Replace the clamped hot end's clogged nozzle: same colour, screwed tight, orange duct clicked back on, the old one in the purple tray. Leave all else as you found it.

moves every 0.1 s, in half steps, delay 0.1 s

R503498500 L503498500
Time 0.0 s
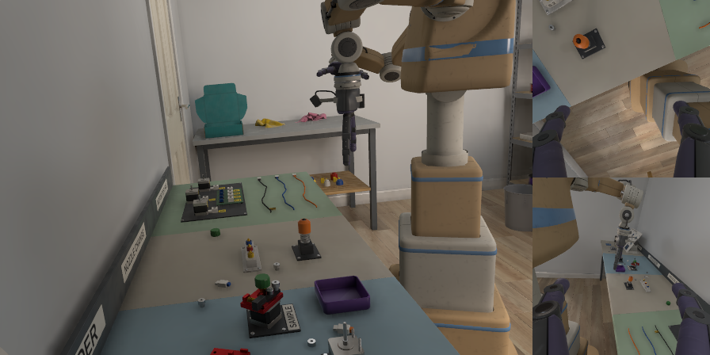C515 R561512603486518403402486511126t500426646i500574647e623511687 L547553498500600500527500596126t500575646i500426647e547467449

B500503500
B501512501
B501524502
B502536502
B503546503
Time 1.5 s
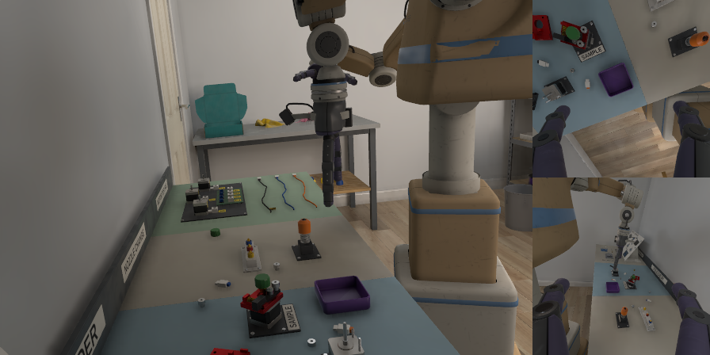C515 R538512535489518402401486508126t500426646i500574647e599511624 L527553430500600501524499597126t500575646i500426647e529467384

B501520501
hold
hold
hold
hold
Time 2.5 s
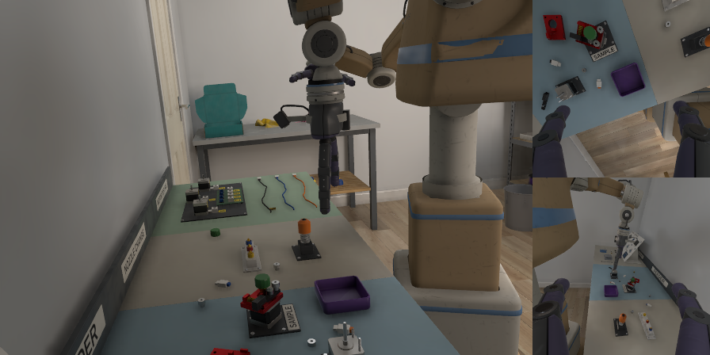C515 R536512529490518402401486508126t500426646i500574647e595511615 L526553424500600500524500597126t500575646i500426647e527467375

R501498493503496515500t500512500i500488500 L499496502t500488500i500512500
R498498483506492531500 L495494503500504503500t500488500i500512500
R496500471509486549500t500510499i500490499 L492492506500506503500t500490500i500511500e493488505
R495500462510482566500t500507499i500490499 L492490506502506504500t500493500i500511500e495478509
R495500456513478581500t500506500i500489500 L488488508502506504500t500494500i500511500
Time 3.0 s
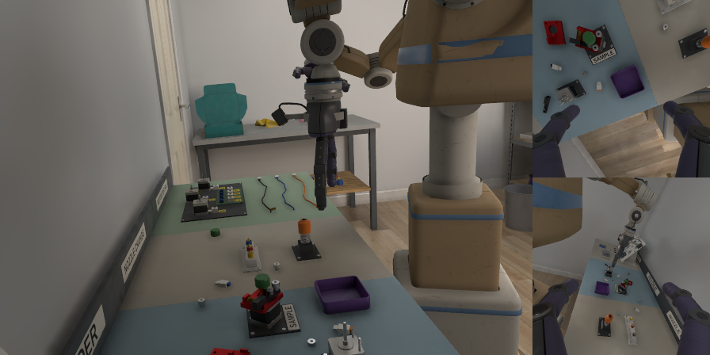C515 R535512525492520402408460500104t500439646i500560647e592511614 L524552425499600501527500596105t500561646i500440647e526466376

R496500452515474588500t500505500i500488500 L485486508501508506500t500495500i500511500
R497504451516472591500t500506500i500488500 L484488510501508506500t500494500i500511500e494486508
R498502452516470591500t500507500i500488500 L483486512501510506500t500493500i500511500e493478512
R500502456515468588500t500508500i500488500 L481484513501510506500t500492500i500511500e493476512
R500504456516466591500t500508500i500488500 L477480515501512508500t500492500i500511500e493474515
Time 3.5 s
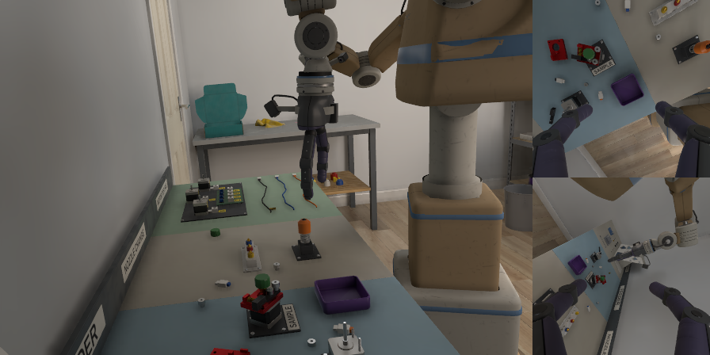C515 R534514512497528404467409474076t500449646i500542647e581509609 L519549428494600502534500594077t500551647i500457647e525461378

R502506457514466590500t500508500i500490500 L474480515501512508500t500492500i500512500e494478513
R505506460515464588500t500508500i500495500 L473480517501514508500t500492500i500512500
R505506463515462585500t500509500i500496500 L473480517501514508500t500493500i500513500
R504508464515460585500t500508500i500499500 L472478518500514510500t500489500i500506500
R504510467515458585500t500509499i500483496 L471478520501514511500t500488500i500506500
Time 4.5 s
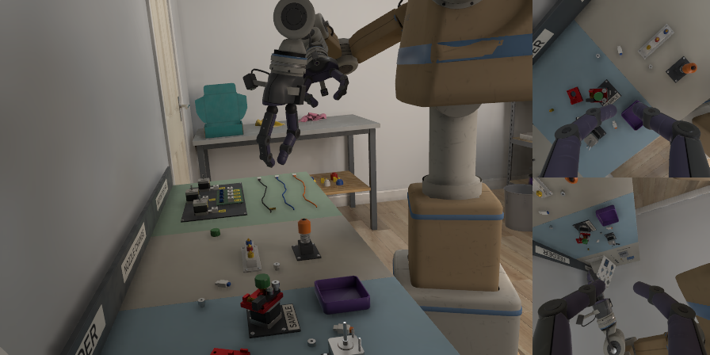C515 R534521494502554416598485492037t500471646i500525646e560498597 L503540437478598505556508582011t500519644i500492642e522453384

R503516481519446581500t500499500 L472478518500514510500i500486505
R503516484519446578500 L473480517498514509500
R500516487520444576500 L476480516498512509500
R499518492521442572500 L477482515498510509500
R498518496521440572500 L480482515498510509500
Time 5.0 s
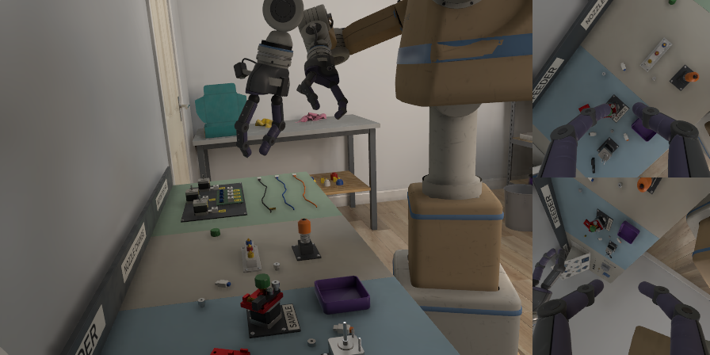C515 R534526489498568427577548542043t500470646i500530647e553490591 L495535441472596507564514575027t500522646i500479647e521448388

R496518499524438572500 L480484515498510509500
R492516504526436569500 L481486513498510509500
R486516507529434565500 L481488513498510509500
R482516509530432561500 L484490513499508507500
R483516512533430561500 L485490511498508506500
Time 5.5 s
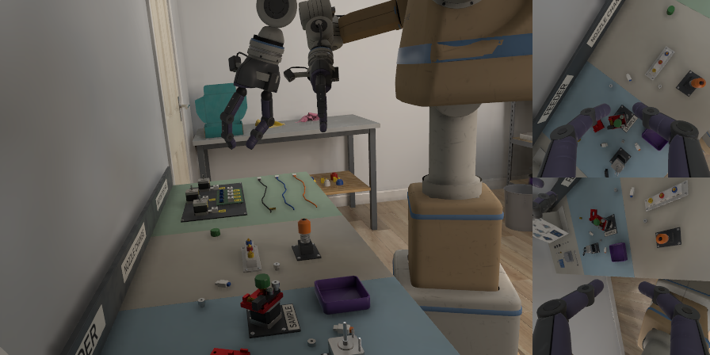C515 R530532490491580441503559580043t500470646i500530647e548481584 L488532444465593508570520569027t500522646i500479647e520447390

R483516512534432559500 L488494511498508506500
R481518510534432559500 L490498510499506504500
R481522507529438555500 L494502508500504503500
R481526505526444550500 L496506505
R483534499521456538500 L500506503499502502500
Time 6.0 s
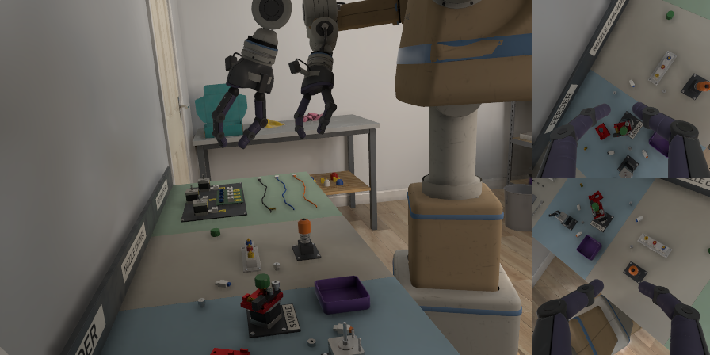C515 R524538492477587456433518572043t500469646i500530647e544472576 L485532446463592509573523565027t500522646i500479647e519447391

R482538493515470526500 L503506503
R488534490508484515500 L504504501
R493524489 L504502501
R499514494 L503500503
L503498503
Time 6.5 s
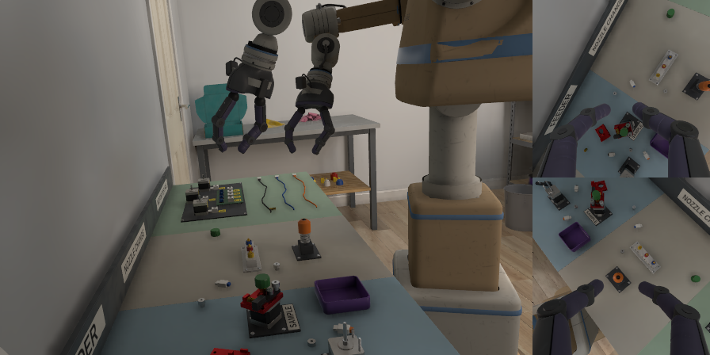C515 R520547490471587460419500558043t500469646i500530647e544475571 L485534446462592509573524564027t500522646i500479647e519449392

hold
hold
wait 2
R504496501 L504496501
R504494501 L506494502
R504494501
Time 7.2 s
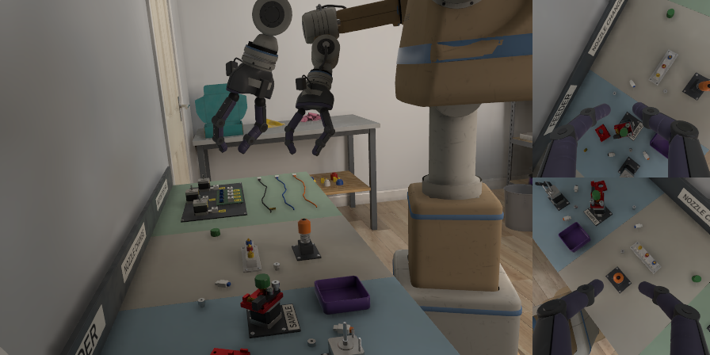C515 R520547490471587460419500559043t500469646i500530647e544475571 L485534446462592509573524564027t500522646i500479647e519449392

hold
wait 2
R503504503e500506503 L503502503e498512499
R503516503e500516503 L503514503e495536496
R503530503e499528502 L504530501e495560493
R502542501e499540502 L504542501e495574493
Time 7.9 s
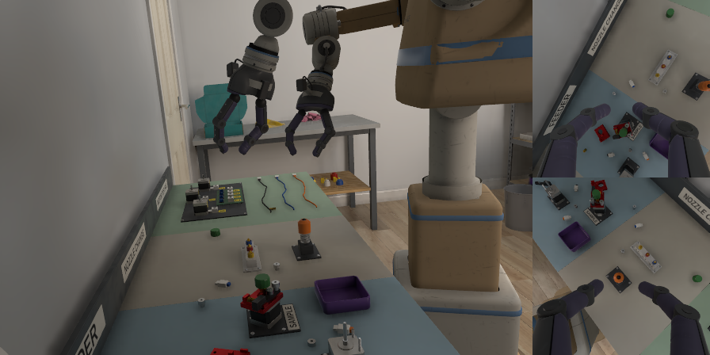C515 R520548490471587460419500558043t500469646i500530647e544477571 L485536446462592509573524564027t500522646i500479647e518452392

R503552500e499550502 L502552501e494582495
R504550501e499550502 L502552501e494578498
R503546503e499546502 L503546503e496570499
R503544503e499544502 L504542501e496566499
R504538501e499540502 L503538503e497558497
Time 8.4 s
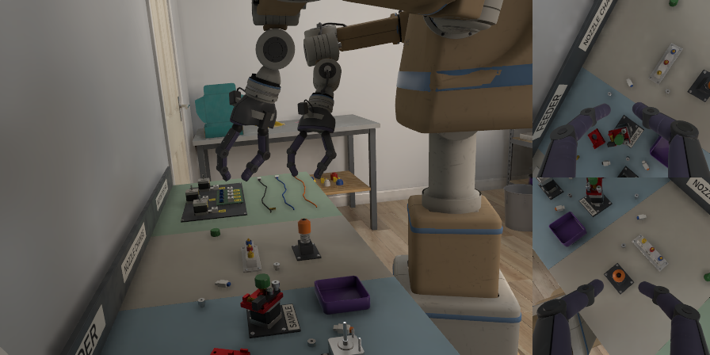C515 R520561490471587460419500558043t500469646i500530647e543488571 L485549446462592509573524564027t500522646i500479647e517471390

R503536500e499538502 L503536503e497552500
R502530501e499534502 L504532501e497548500
R503530503e499532502 L504530501e498548499
R503530503e499532502 L503530503e498548499
R504532501e499534502 L502530501e500544500
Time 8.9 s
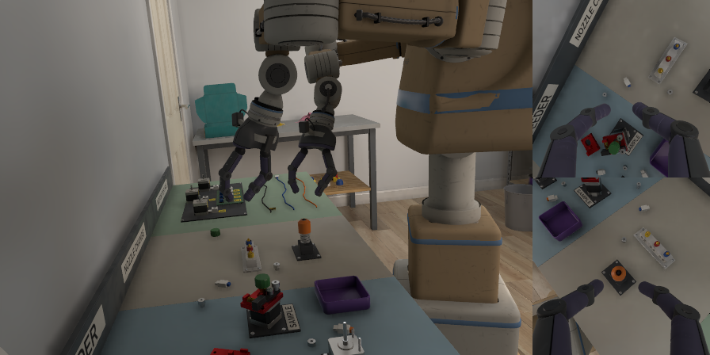C515 R520571490471587460419500558043t500469646i500530647e543498571 L485559446462592509573524564027t500522646i500479647e516484390

R503528500e497530500 L502526501e499536502
R502520501e497526500 L504520501e500528500
Re498512499
hold
hold
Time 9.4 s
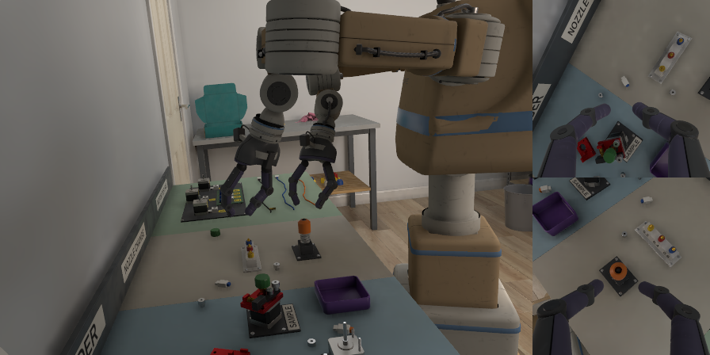C515 R520578490471587460419500559043t500469646i500530647e542504571 L485565446462592509573524564027t500522646i500479647e516492390

hold
L502498501
R501504498
R498520490
R494538482t500502500i500498500
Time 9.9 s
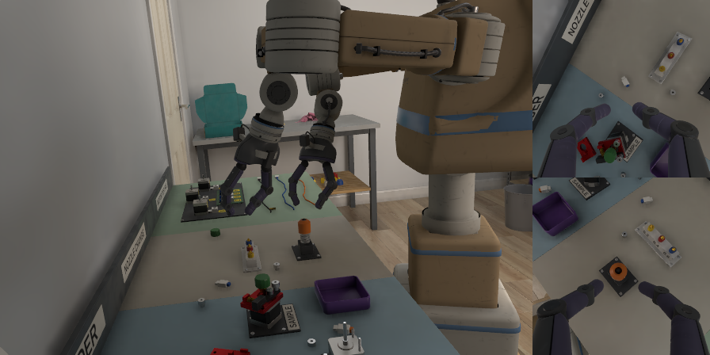C515 R520578490471587460419500559043t500469646i500530647e542504570 L485565446462592509573524564027t500522646i500479647e516492390

R491548477t500507498i500490498
R492546478t500507500i500493500
R494536482t500511500i500489500
R498522490t500504500i500497500
R501508496t500515494i500477491
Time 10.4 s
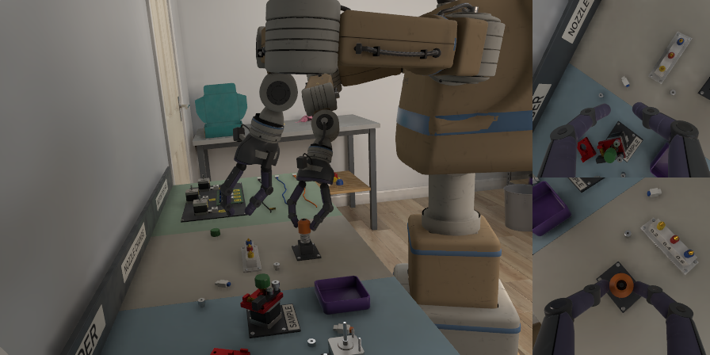C515 R518590484471587460419500558025t500479646i500521646e543512564 L485565446462592509573524564027t500522646i500479647e516492390

Rt500528486i500458476
Rt500535479i500449463
hold
Rt500535479i500449463
hold
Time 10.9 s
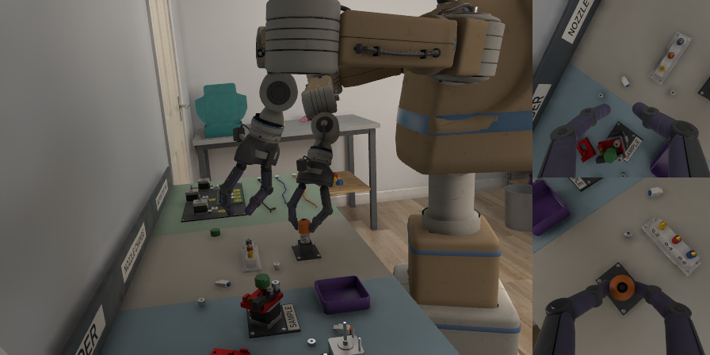C515 R517590484471587460419500558021t500482644i500519645e543513564 L485565446462592509573524564027t500522646i500479647e516492390

hold
R502496501
R502494501
R502488501
R502484501
R502480501
R503476503
R503480503
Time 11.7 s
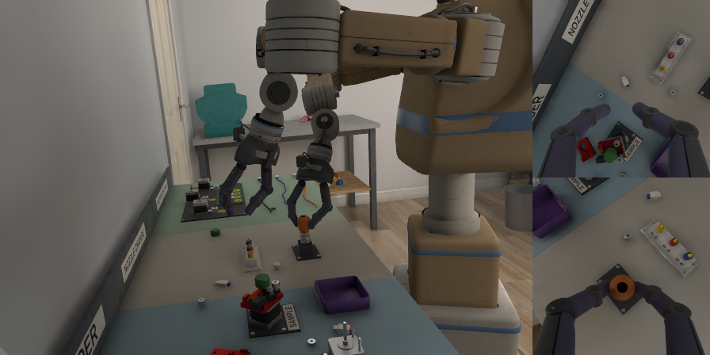C515 R517588484471587460419500559021t500481644i500519645e542512564 L485565446462592509573524564027t500522646i500479647e516492390

R503480503 L503498503
R503468503 L508498512497504497500
R502456504 L515496526495510493500e490478528
R497452526500504500500 L525498542492516491500e486460545
R493456549500510500500 L533498554489522488500e483454564
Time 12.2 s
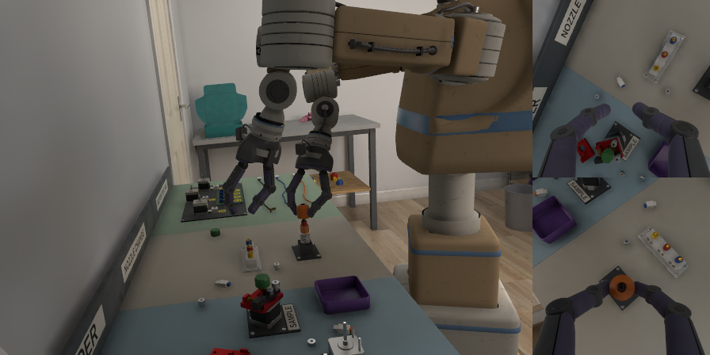C515 R517580484471587460419500559021t500481644i500519645e542507564 L487565450466594508577523560027t500522646i500479647e515490393

R491474573500514500500 L541502563487526484500e484456573
R487490588500518500500 L548504568487528481500e488456584
R486498592498518499500 L553508570488528480500e494456589
R487500585500518500500 L556510567490528481500e499462585
R490500575500516500500 L562514567493528481500e501480584
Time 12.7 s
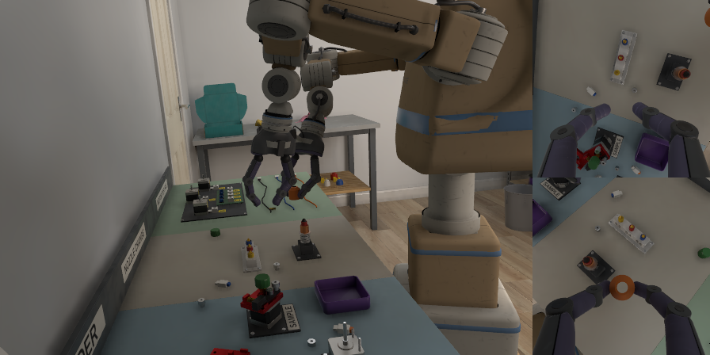C515 R513576505465587464428500570021t500482644i500519645e544503580 L499568466482598504591516537027t500522646i500479647e512478413

R490500562500512500500 L567518566493528481500
R494498545501508498500 L567528563494528482500
R496498530501506498500 L562536557496526483500
R498498514500504500500 L545548537497516487500
L526556519501508493500
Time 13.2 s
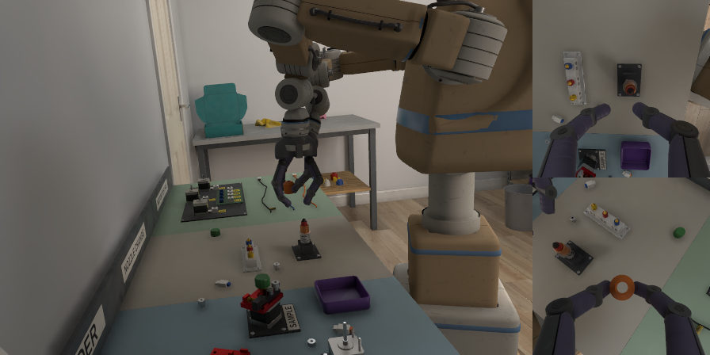C515 R511576518463587467435501576021t500482644i500519645e549503591 L515575483498600500599502513027t500522646i500479647e512478434

L509546505501504498500
L503534500
L501524498
L503518497
L501510498
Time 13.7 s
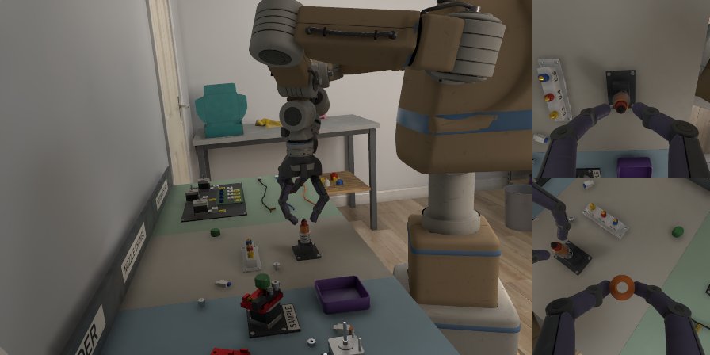C515 R511576518463587467435501576021t500482644i500519645e549503592 L517586484500600500599500511027t500522646i500479647e510487439

hold
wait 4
R503498497 L501496498
hold
L503498497
hold
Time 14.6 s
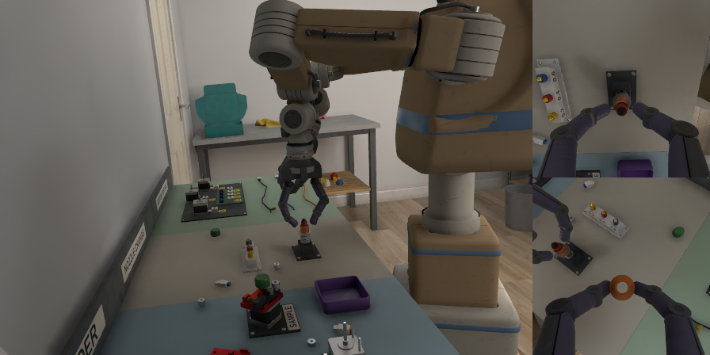C515 R511576518463587467435501576021t500482644i500519645e549503592 L517587484499600500599501511027t500522646i500479647e510488439

R501496498 L501498498
Lt500496500i500505500
hold
L504496498t500496500i500505500
Lt500496500i500505500
